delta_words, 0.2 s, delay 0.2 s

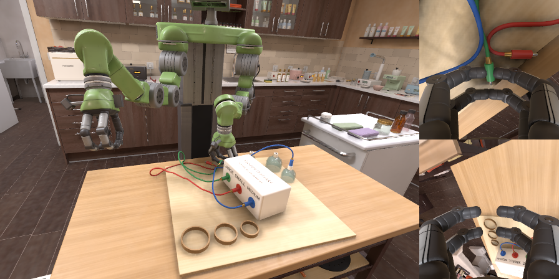R -244 254 463, 15 92 -37, -5 38 92, 21, tips 19 -18 130, 18 18 130, -18 18 131, -18 -18 131. L 80 464 787, 3 100 4, -84 0 55, 6, tips 18 11 129, 18 -10 129, -18 -5 127, -18 6 127. Base. Camera 479, 2 41 91, 100 -5 0

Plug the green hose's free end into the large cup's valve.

R right 0 tipaway 0 open 1t500499500i500500500m500500500r500500500 L right 29 up 4 away 9 cw 21 close 6t500489494i500517490m500513492r500487492 B500500500
